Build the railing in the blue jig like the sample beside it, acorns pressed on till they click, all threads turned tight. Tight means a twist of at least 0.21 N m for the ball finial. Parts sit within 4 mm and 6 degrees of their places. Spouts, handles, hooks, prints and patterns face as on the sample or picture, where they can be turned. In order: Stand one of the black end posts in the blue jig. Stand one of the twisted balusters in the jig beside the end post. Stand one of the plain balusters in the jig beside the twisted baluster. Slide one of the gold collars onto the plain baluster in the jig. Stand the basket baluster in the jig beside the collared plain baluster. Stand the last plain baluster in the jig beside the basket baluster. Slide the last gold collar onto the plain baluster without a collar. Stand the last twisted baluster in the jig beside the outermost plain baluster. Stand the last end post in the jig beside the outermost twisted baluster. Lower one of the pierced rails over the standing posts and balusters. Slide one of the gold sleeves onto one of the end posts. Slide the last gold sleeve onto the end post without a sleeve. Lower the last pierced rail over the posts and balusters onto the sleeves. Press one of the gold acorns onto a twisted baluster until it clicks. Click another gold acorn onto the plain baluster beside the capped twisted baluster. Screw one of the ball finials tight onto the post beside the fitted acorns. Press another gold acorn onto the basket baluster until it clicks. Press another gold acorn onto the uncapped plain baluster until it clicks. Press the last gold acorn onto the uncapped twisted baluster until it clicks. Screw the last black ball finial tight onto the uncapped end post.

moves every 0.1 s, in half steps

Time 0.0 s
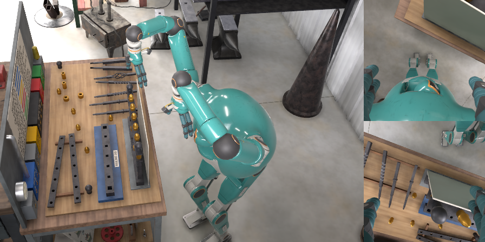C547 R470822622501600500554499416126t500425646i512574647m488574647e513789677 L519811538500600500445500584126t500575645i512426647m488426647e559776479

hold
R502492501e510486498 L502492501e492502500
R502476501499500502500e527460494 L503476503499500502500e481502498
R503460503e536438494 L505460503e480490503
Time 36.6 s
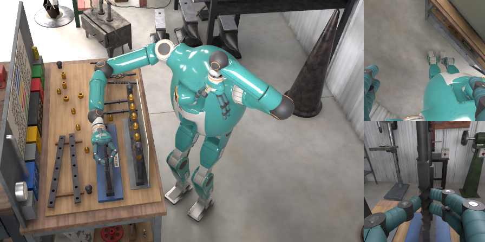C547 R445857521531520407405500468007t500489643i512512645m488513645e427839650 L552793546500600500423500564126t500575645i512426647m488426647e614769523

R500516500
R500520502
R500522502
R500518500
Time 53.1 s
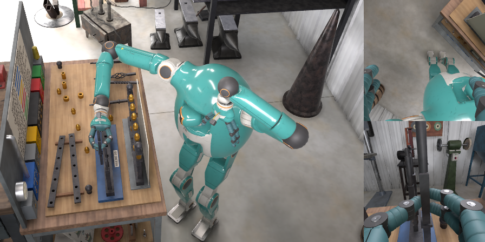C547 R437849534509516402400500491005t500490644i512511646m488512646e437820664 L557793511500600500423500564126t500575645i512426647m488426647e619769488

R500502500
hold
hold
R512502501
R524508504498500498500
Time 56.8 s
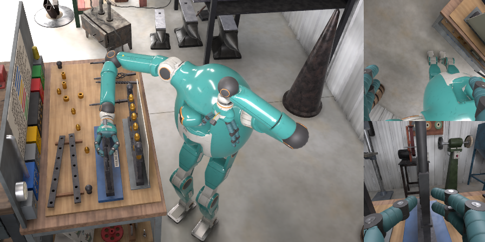C547 R443860535509514401400502491020t500481645i512518647m488518646e439835666 L557793511500600500423500564126t500575645i512426647m488426647e619769488

R500498506t500494500i500506500m500506500
R499494514t500486500i500515500m500514500
R496492524500502498500t500479500i500521500m500521500
R493490534500504496500i500517500e508464527
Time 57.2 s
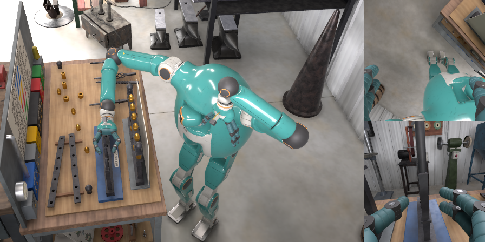C547 R442859539509514401400503492051t500465646i512533647m488533647e440833669 L557793511500600500423500564126t500575645i512426647m488426647e619769488

R487492541501506490500e513464535
R477492544501512484500e519474538
R468498546504518478500e525490540
R464502545504522474500
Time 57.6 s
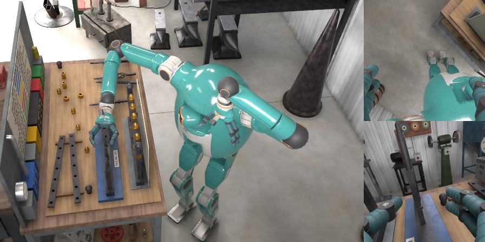C547 R437858549500516401401516502063t500459645i512539647m488539646e444827677 L557793511500600500423500564126t500575645i512426647m488426647e619769488

R463502543502524472500
R461504541504524470500
R461502541504524470500
R461502541504524470500
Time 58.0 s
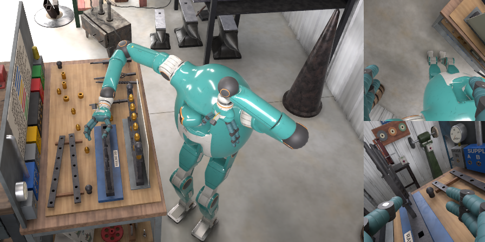C547 R428858558487520403409537520063t500459645i512539647m488539646e452834686 L557793511500600500423500564126t500575645i512426647m488426647e619769488

R461502543502524470500
R461502543502524470500
R461502543504524472500
R461502543504524472500
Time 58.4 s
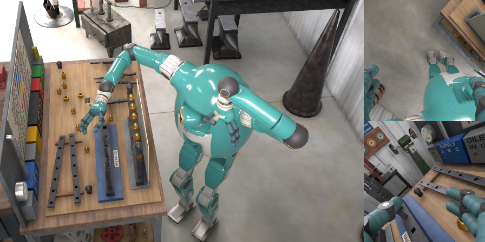C547 R419859568475527407425555536063t500459645i512539647m488539646e460842691 L557793511500600500423500564126t500575645i512426647m488426647e619769488

R461502541504524470500
R461500541504524470500
R461502541504524470500
R461502541504524472500
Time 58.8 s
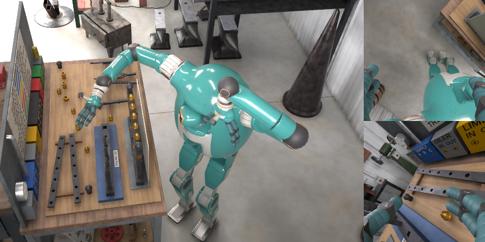C547 R411860577467537413447568550063t500459645i512539647m488539646e464844694 L557793511500600500423500564126t500575645i512426647m488426647e619769488

R461500541504524472500
R461500541504524470500e499480508
R461502541504524470500
R461502541504524472500
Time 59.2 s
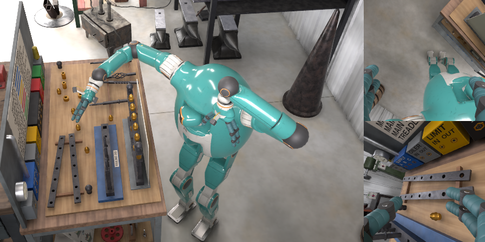C547 R403860585462547420469575559063t500459645i512539647m488539646e464841695 L557793511500600500423500564126t500575645i512426647m488426647e620769488

R461502541504524470500
R461500541504524470500
R463502543504524470500
R465504543504524472500
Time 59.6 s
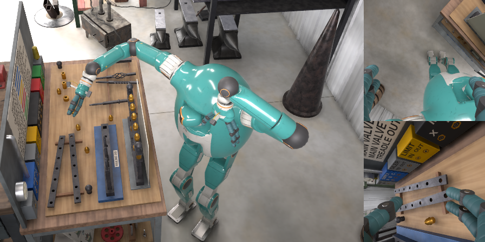C547 R393861595460560430501577564063t500459645i512539647m488539646e462837695 L557793511500600500423500564126t500575645i512426647m488426647e619769488

R471506544504524472500
R474510546504524470500
R478514548504524470500
R482516551504524472500
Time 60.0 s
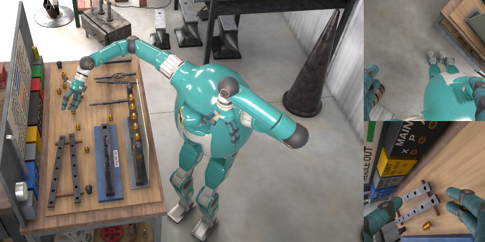C547 R388863606463570439530571564063t500459645i512539647m488539646e461833695 L557793511500600500423500564126t500575645i512426647m488426647e619769488

R484516553504524472500
R484516551504522470500
R484516551504522470500
R484516551504524472500
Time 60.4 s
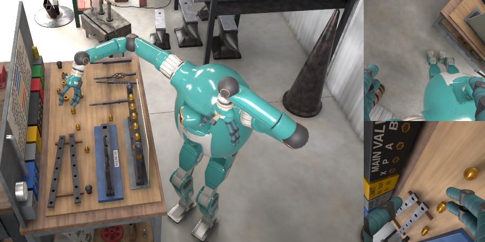C547 R384867618470579447555560558063t500459645i512539647m488539646e460830695 L557793511500600500423500564126t500575645i512426647m488426647e619769488

R484516551504524472500
R484518551504524470500
R482518551504524470500
R482516551504522470500
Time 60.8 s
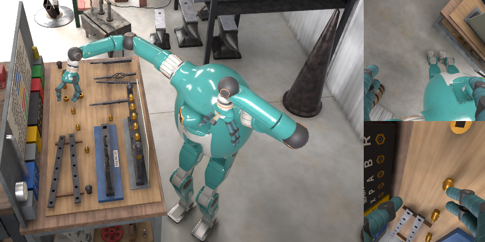C547 R381871629480587454577543548063t500459645i512539647m488539646e458826693 L557793511500600500423500564126t500575645i512426647m488426647e619769488

R484516551506522470500
R484516551506524472500
R482516551504524472500
R482518551504522470500
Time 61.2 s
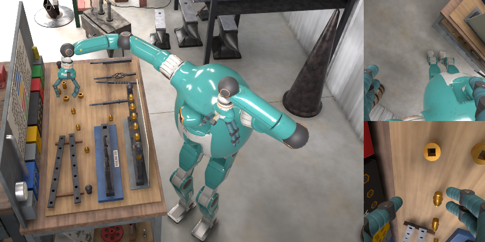C547 R377875640493591460591523534063t500459645i512539647m488539646e453823689 L558793511500600500423500564126t500575645i512426647m488426647e619769488

R484520551504522470500
R484518547504522474500
R487520541504520478500
R490522531503514482500
